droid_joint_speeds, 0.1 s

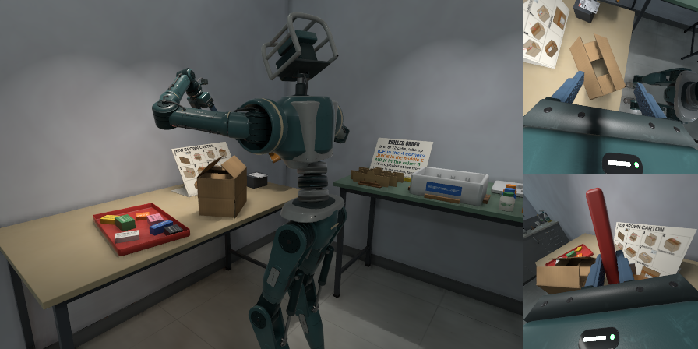R joints 21 70 -9 85 138 -50 -66, 550 -406 380, 71 69 -17, 69 -72 -2, 22. L joints 96 31 -66 86 114 -87 149, 477 36 469, -3 -59 -81, -100 5 0, 90. Torso joints 467. Base. Camera -595 1007 552, 61 -76 -24, -78 -62 0

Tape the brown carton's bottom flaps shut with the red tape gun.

[0.12, -0.84, -0.16, 0.22, -0.16, 0.75, -0.50, 1.00, -0.01, 0.00, 0.00, 0.00, -0.01, 0.01, -0.01, 0.18, 0.005, 0.000, 0.000, 0.00]
